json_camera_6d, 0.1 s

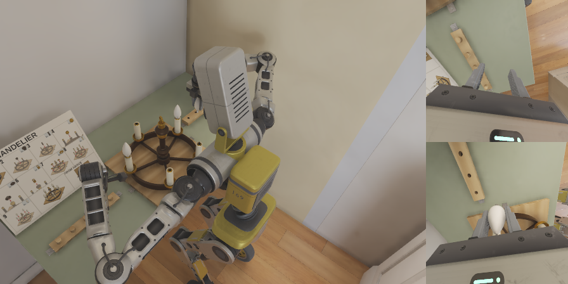R -73 -175 1467, -9 66 75, 77 52 -37, 33. L -375 232 1058, -8 67 74, 33 72 -62, 53. Base. Camera 1147, 8 -67 -74
{"right": {"position": [-0.073, -0.175, 1.467], "rotation": [0.629, -0.545, 0.554, 0.772, 0.518, -0.367], "gripper": 0.033}, "left": {"position": [-0.375, 0.232, 1.058], "rotation": [0.940, -0.196, 0.279, 0.332, 0.715, -0.615], "gripper": 0.053}, "base": [0.000, 0.000, 0.000]}

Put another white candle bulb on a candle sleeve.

{"right": {"position": [-0.080, -0.158, 1.418], "rotation": [0.593, -0.562, 0.577, 0.800, 0.490, -0.345], "gripper": 0.000}, "left": {"position": [-0.375, 0.231, 1.058], "rotation": [0.940, -0.196, 0.278, 0.331, 0.717, -0.614], "gripper": 0.053}, "base": [0.000, 0.000, 0.000]}
